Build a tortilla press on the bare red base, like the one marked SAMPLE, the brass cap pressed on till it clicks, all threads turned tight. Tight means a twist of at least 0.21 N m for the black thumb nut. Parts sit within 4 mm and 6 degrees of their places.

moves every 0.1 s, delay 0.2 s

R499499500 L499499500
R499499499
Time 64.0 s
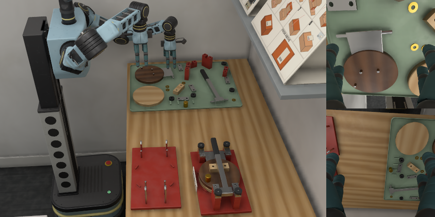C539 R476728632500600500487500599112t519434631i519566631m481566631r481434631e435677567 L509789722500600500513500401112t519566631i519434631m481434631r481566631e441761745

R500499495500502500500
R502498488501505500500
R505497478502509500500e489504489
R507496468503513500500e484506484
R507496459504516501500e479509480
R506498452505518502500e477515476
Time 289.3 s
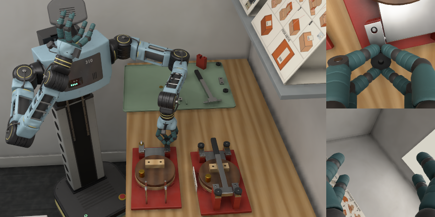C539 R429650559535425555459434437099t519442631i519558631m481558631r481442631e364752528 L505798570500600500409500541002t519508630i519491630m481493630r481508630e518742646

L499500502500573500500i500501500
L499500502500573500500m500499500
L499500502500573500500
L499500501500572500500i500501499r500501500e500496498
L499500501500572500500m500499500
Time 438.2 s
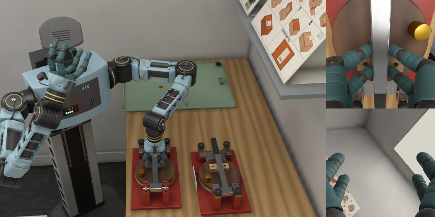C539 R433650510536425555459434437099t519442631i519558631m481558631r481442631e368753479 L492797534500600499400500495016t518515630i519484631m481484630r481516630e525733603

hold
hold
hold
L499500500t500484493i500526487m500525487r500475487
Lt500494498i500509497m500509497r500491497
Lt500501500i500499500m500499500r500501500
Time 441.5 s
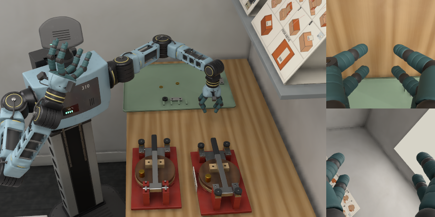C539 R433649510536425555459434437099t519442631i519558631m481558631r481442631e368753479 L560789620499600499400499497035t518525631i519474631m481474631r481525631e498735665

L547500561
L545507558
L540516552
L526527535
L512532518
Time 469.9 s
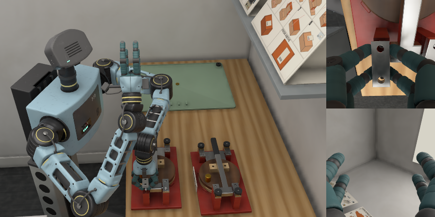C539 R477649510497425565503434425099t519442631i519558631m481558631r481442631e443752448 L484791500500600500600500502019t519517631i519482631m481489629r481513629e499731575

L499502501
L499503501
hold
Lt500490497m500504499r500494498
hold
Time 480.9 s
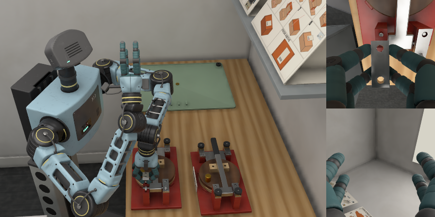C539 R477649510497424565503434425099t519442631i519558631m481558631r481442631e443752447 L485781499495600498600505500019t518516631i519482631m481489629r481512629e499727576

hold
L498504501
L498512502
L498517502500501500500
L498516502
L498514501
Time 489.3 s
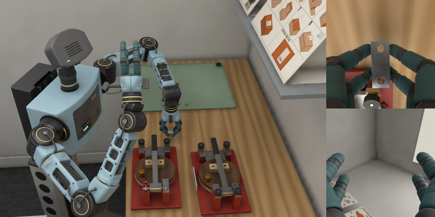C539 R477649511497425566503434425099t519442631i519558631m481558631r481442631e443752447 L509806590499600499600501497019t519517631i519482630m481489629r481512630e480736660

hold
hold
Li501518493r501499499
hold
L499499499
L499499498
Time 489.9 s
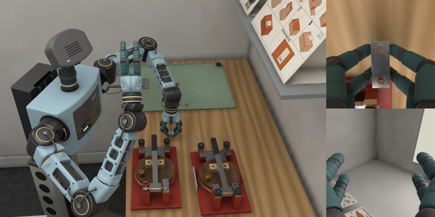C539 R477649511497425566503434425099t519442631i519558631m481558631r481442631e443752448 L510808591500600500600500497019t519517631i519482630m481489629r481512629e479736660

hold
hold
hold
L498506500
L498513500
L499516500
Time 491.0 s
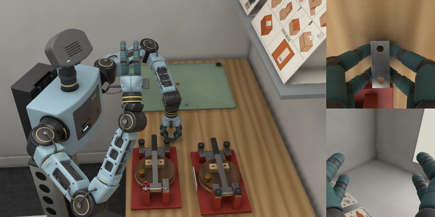C539 R477649511497425566503434425099t519442631i519558631m481558631r481442631e443752448 L510814591500600500600500497019t519517631i519482630m481489629r481512629e481738659

L499500500t500503500i500497500m500497500r500503500
Lt500505500i500495500m500494500r500505500
Lt500510500i500490500m500487501r500512501
Lt500507500i500494500m500487501r500511501
Li500497500r500509501
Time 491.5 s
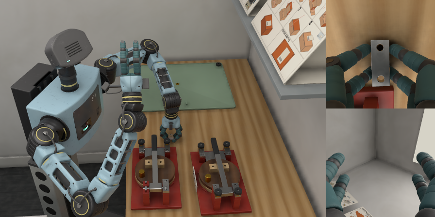C539 R477649511497425566503434425099t519442631i519558631m481558631r481442631e443752448 L510815591500600500600500497028t519521631i519478631m481485630r481516630e481738658

hold
hold
hold
hold
L498500501500499500500
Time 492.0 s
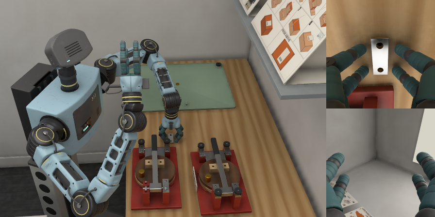C539 R477649511497425566503434425099t519442631i519558631m481558631r481442631e443752448 L510815591500600500600500497038t519527631i519473631m481474630r481526631e481738658

L498501503500498500500t500496500i500505500m500504500r500496500
L498501503500498500500
L499501501t500496500i500505500r500496500
Lt500496500i500505500m500504500r500496500
Lt500496500i500505500r500496500
Lt500496500i500505500m500503500r500496500
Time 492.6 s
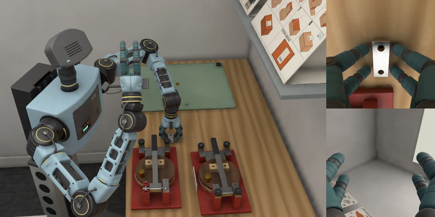C539 R477649511497425566503434425099t519442631i519558631m481558631r481442631e443752448 L509816592500600500600500499029t519522631i519477631m481478630r481522631e480738659

Lt500496500i500505500m500504500r500496500
Lt500496500i500505500r500496500
Lt500501500i500502500m500501501r500501500
Lt500497499i500506498m500504499r500495499
Lt500494498i500511496m500510497r500489497
Lt500490496i500515494m500514494r500485494
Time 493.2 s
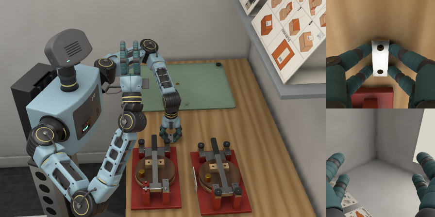C539 R477649511497425566503434425099t519442631i519558631m481558631r481442631e443752448 L509815592500600500600500499022t519519631i519481631m481481631r481519631e481738659

L499499500t500491497i500514495m500513495
L498493500
L499484500r500487495
L499466500
L499450500
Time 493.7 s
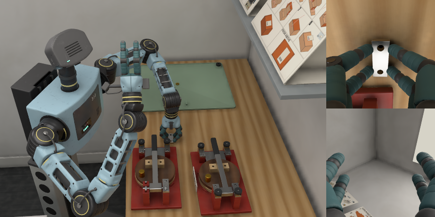C539 R477649511497425566503434425099t519442631i519558631m481558631r481442631e443752448 L510814592500600500600500499019t519517630i519482631m481482630r481517630e480737659

L499435499500499500500
L497428496500496500500
Re500501500 L494429484501484500500e511483491
L491437471501471500500
L487456458501458500500
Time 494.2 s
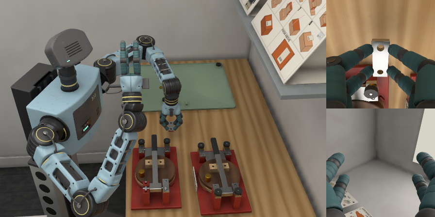C539 R477649511497425566503434425099t519442631i519558631m481558631r481442631e443752448 L509790591500600499600500503019t519517630i519482631m481482630r481517630e479732661

L485475449500449501500
L483489445500445501500
L482496444499443500500e534490451
L482499444499443500500e530489449
L482499444499443500500e526489447
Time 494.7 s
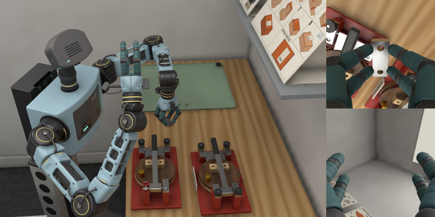C539 R477649511497424565503434425099t519442631i519558631m481558631r481442631e443752448 L504776572500600501576499565019t519517630i519482631m481482630r481517630e494727644

L482499444499443500500e522490445
L482500444499442500500e518492443
L482500444499442500500e513491441
L482499444499442500500
L482499444499443500500
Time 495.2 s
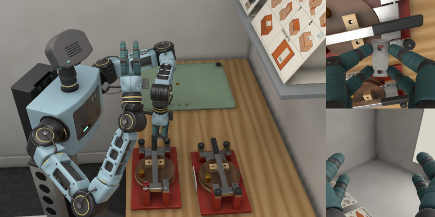C539 R477649511497424565503434425099t519442631i519558631m481558631r481442631e443752448 L497775547500600501499499600019t519517630i519482631m481482630r481517630e504722620

L482500444499443499500
L482500444499443499500
L482500444499443499500e491492444
L482500445499442499500e487493446
L483501447498444499500e484494449
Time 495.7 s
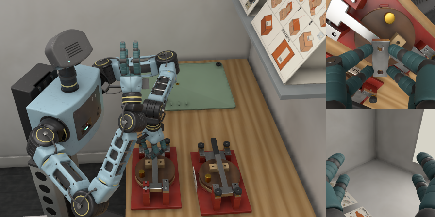C539 R477649510497424565503435424099t519442631i519558631m481558631r481442631e443752448 L490775522500600501423499563019t519517630i519482631m481482630r481517630e504719594

L486507456498454499500
L490513469498467500500
L494512483499482500500
L497507494499492500500
hold
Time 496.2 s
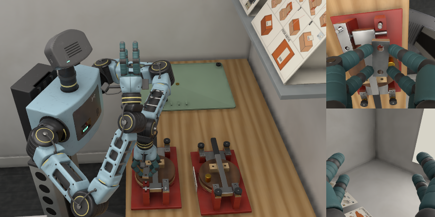C539 R477649510496424565503435424099t519442631i519558631m481558631r481442631e443752448 L485778502500600501400500499019t519517630i519482631m481482630r481517630e498719577

L499500501
hold
L499500500
L500505498499499499500
L501510496
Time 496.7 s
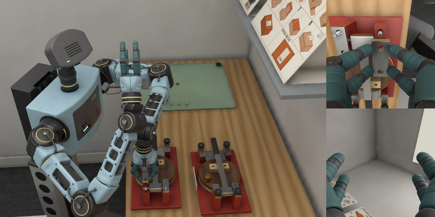C539 R477649510497424565503434425099t519442631i519558631m481558631r481442631e443752447 L484780501500600500400500495019t519517630i519482631m481482630r481517630e498719576

L500513497
L499513499
L499509501
hold
hold
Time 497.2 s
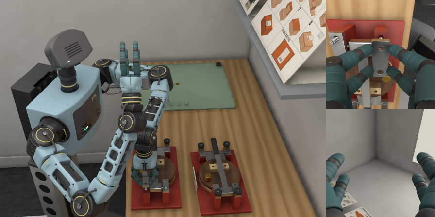C539 R477649510497424565503434425099t519442631i519558631m481558631r481442631e443752447 L485785500500600500400500494019t519517630i519482631m481482630r481517630e498722575

hold
hold
hold
L500499502m500514495
L500499503
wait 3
L499500501
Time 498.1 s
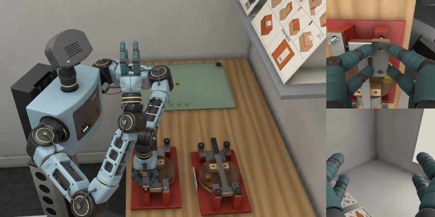C539 R477649510497424565503434425099t519442631i519558631m481558631r481442631e443752447 L485785500500600500400500494019t519517630i519482631m481482630r481517630e498722576

L499501501
L499501501
hold
hold
L499499501
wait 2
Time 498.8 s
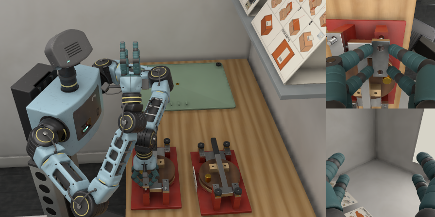C539 R477649510497424565503434425099t519442631i519558631m481558631r481442631e443752447 L485786500500600500400500494019t519517630i519482631m481482630r481517630e498722575

L499499501
hold
hold
L499501501
L499502501
L499503501
L499503501
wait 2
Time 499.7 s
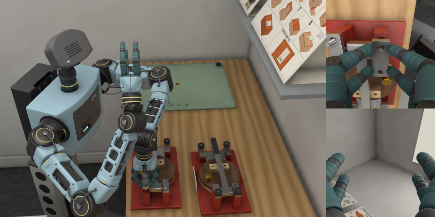C539 R477649510497424565503434425099t519442631i519558631m481558631r481442631e443752447 L485787500500600500400500494019t519517630i519482631m481482630r481517630e498723575

hold
L500504502
L500508502
L500510502
L500509502
L499508502
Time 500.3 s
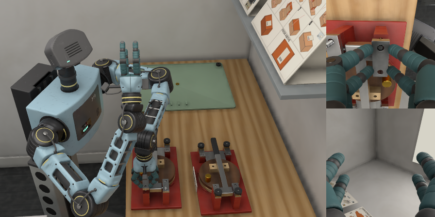C539 R477649510497424565503434425099t519442631i519558631m481558631r481442631e443752447 L485789500500600500400500494019t519517630i519482631m481482630r481517630e498724575

L498507502
hold
hold
hold
Lt500494499i500510497m500511496r500490497
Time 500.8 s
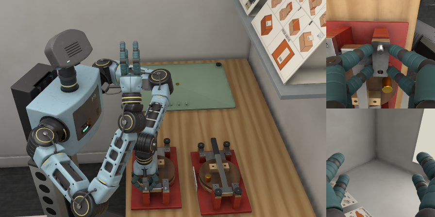C539 R477649510497424565503434425099t519442631i519558631m481558631r481442631e443752447 L484792500500600500400500494019t519517630i519482631m481482630r481517630e498725575

Lt500498500i500503499m500504499r500497499
Lt500501500i500499500m500499500r500501500
Lt500503500i500497500m500497500r500503500
Lt500504500i500496500m500496500r500504500
hold
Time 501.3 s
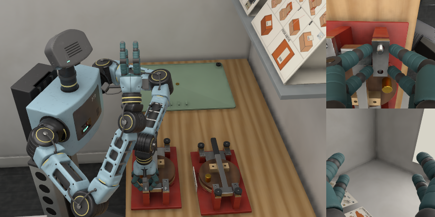C539 R477649510497424565503434425099t519442631i519558631m481558631r481442631e443752447 L484792500500600500400500494023t519519631i519480631m481480631r481519631e498725575

Lt500503500i500497500m500497500r500503500
Li500498500r500502500
L500497502t500499500i500500501m500499500r500500501
L501486505500498500500t500496499i500506499m500505499r500494499e501490505
L503474513500496500500t500497500i500503500m500503500r500498500
L510476533500489500500t500497499i500505498m500505499r500495498
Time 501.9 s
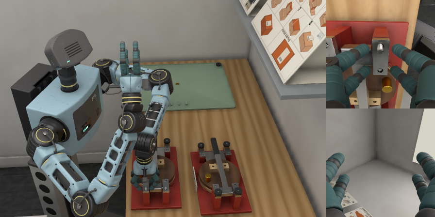C539 R477649510497424565503434425099t519442631i519558631m481558631r481442631e443752447 L485791501500600500400500494028t519522631i519478631m481477631r481522631e498724575

L518486553500482501500t500501500i500499500m500499500r500501500
L523495568500477501500t500501501m500499501e518494567
L524499573500475502500t500501501m500499501e513496573
L522500575500475502500e506497575
L519500574501476502500e499499575
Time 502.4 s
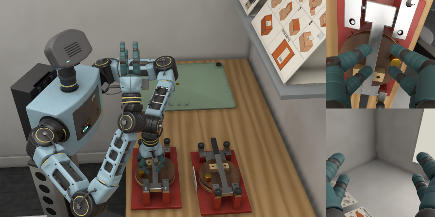C539 R477649510497425566503434425099t519442631i519558631m481558631r481442631e443752447 L492785522500600498405499469025t519521631i519480631m481479631r481520631e504719598

L517500575501476501500e491500575
L516500575501476501500
L515500576501476502500
L514500576501476502500
L512500576502476502500
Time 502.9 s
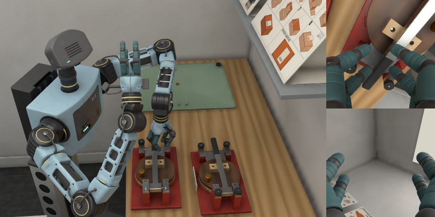C539 R477649511497425566503434425099t519442631i519558631m481558631r481442631e443752447 L500785555498600497423497437025t519521631i519479631m481479631r481521631e499720632

L510500576502477502500
L508500576502477502500
L506500576501477502500
L504500577502477501500
L503501577502477502500
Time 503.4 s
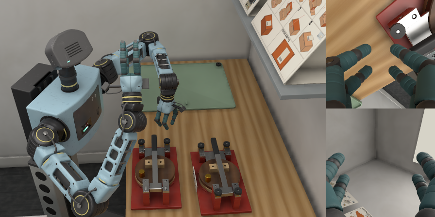C539 R477649511497425566503434425099t519442631i519558631m481558631r481442631e443752447 L505784588497600496450495414025t519521631i519479631m481479631r481521631e478728661

L501501577502477502500
L499500577502477502500e440522519
L497500577502477502500e443521513
L496500576502476502500e449519507
L494501576502476502500e455515503
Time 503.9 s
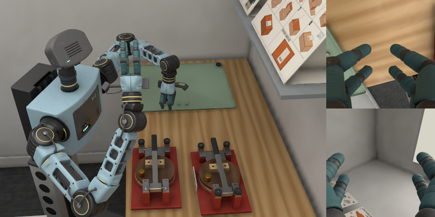C539 R477649511497425566503434425099t519442631i519558631m481558631r481442631e443752447 L505784622496600495482494402026t519521631i519479631m481479631r481521631e450738673

L492501576502476503500e461507501
L490500576503476503500e464495501
L489499577503476502500e470487500
L487499576503476502500e475490499
L485499576502476502500e481488499
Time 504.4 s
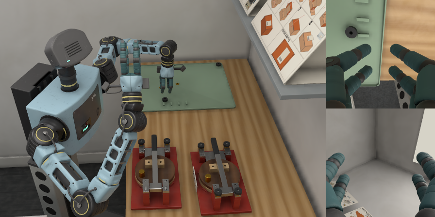C539 R477649511497425566503434425099t519442631i519558631m481558631r481442631e443752448 L502785655494600494519496402026t519521631i519479631m481479631r481521631e431740674

L484500576502476503500e485487499
L483502574503476503500
L484514565503478502500
L486529552503482502500
L491538532502489501500
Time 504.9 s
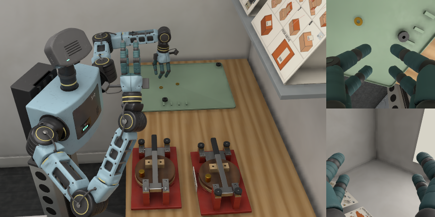C539 R477649511497425566503434425099t519442631i519558631m481558631r481442631e443752448 L496786687492599493552498415026t519521631i519479631m481479631r481521631e426736673

L495539516
L497527505
hold
hold
hold
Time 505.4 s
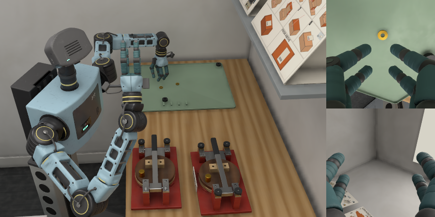C539 R477649511497425566503434425099t519442631i519558631m481558631r481442631e443752448 L494800695491599494560500420026t519521631i519479631m481479631r481521631e426737673

hold
L499500500
hold
L498506498
L497518495
L497528494e501506500
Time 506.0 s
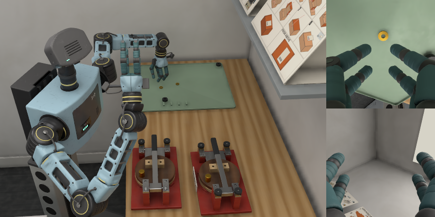C539 R477649511497425566503434425099t519442631i519558631m481558631r481442631e443752448 L494800695492599494560500420026t519521631i519479631m481479631r481521631e426737673

L497532494e502508500
L498528496
L499521498
L499513499t500495500i500504500m500505500r500496500
L498506499
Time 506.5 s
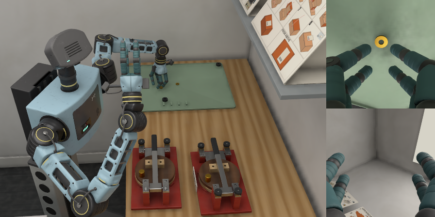C539 R477649511497425566503434425099t519442631i519558631m481558631r481442631e443752448 L493812693491599494560500420026t519521631i519479631m481479631r481521631e427739673

Lt500495500i500504500m500505500
Lt500495500i500504500m500505500r500496500
Lt500495500i500504500m500505500r500496500
Lt500495500i500504500m500505500
Lt500495500i500504500m500505500r500496500
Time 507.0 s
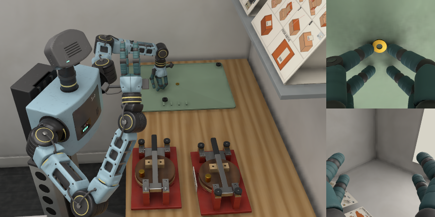C539 R477649510497425565503434425099t519442631i519558631m481558631r481442631e443752448 L493814693493600494560500420015t519515631i519484631m481486631r481516631e427739673

L498502501t500495500i500504500m500505500r500496500
Lt500495500i500504500m500505500
Lt500495500i500504500m500505500r500496500
Lt500494500i500505500r500496501
Lt499500500i500504500r500496500
